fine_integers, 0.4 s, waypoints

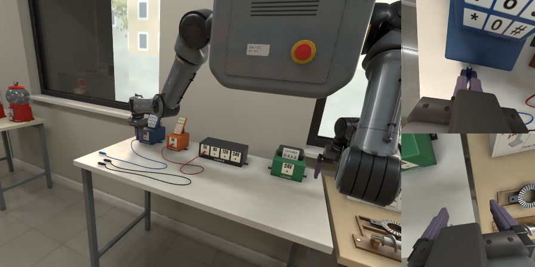R 246 -236 915, 21 0 -98, 0 -100 0, 94. L 343 723 850, 9 1 -100, 2 -100 0, 11. Base. Camera -631 -61 1284, 88 37 -30, 40 -91 7
24570,-23649,91496,-31236,2,-3293,9400,34326,72277,84971,-31335,-255,-1432,1088,0,0,0

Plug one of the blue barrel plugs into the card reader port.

24554,-23650,91496,-31235,2,-3291,9400,34608,72093,84993,-31344,74,-1429,0,14,1,-4
